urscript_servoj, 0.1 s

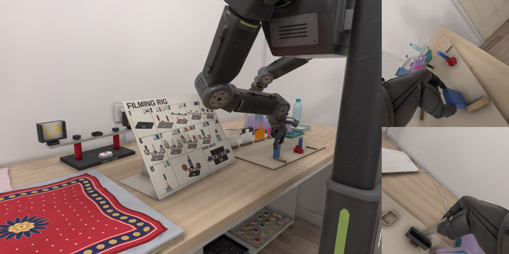R joints 60 70 -93 92 42 -32 55, 522 -397 157, 0 0 -100, 100 -6 0, 0, tips 13 28 105, 14 46 106, 5 36 60, -9 34 56, -18 33 50. L joints 37 -3 -106 88 9 -52 31, 231 -209 61, 17 3 -98, -16 99 0, 21, tips 12 -16 104, 13 -62 105, 5 -36 61, -8 -34 54, -18 -33 49. Torso joints 872. Base. Camera -251 719 356, 71 -67 -22, -68 -73 1
servoj([1.0544, 1.2136, -1.6209, 1.6093, 0.7365, -0.5506, 0.9624]) # right
rq_move(254) # right
set_thumb([0.013, 0.028, 0.105]) # right
set_index([0.014, 0.046, 0.106]) # right
set_middle([0.005, 0.036, 0.060]) # right
set_ring([-0.009, 0.034, 0.056]) # right
set_little([-0.018, 0.033, 0.050]) # right
servoj([0.6460, -0.0551, -1.8566, 1.5400, 0.1541, -0.9108, 0.5489]) # left
rq_move(190) # left
set_thumb([0.012, -0.016, 0.104]) # left
set_index([0.013, -0.062, 0.105]) # left
set_middle([0.005, -0.036, 0.061]) # left
set_ring([-0.008, -0.034, 0.054]) # left
set_little([-0.018, -0.033, 0.049]) # left
set_torso([0.872])
set_base([0.000, 0.000, 0.0000])

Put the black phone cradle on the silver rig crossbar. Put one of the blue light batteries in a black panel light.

servoj([1.0515, 1.2113, -1.6227, 1.6057, 0.7368, -0.5481, 0.9632]) # right
rq_move(255) # right
set_thumb([0.013, 0.034, 0.103]) # right
set_index([0.015, 0.036, 0.103]) # right
set_middle([0.005, 0.037, 0.062]) # right
set_ring([-0.009, 0.034, 0.055]) # right
set_little([-0.018, 0.033, 0.049]) # right
servoj([0.6522, -0.0346, -1.8118, 1.6224, 0.1799, -0.9784, 0.5072]) # left
rq_move(237) # left
set_thumb([0.014, -0.031, 0.101]) # left
set_index([0.015, -0.047, 0.101]) # left
set_middle([0.005, -0.036, 0.058]) # left
set_ring([-0.008, -0.034, 0.052]) # left
set_little([-0.017, -0.034, 0.047]) # left
set_base([0.000, 0.000, -0.0002])
